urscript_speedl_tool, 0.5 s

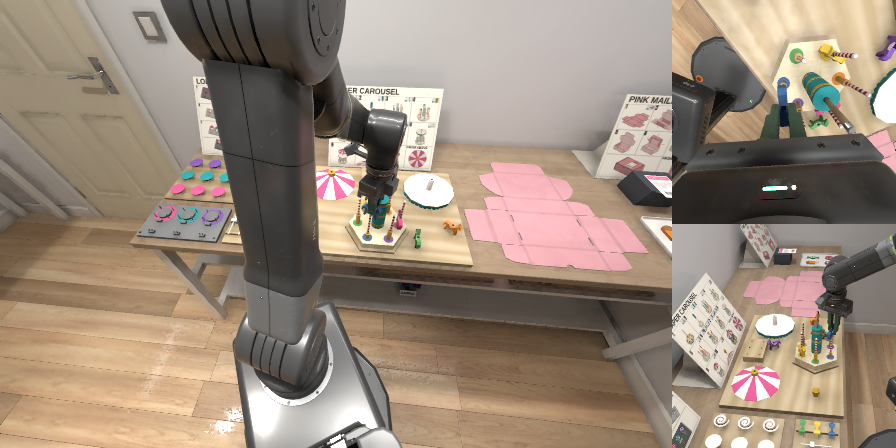R 100 504 474, 0 100 0, 58 0 81, 12. Camera 685, 0 77 64, 100 0 0

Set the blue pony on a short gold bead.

speedl(in_tool([0.000, -0.001, 0.016, 0.00, 0.00, 0.00]), a=5)
rq_move(235)
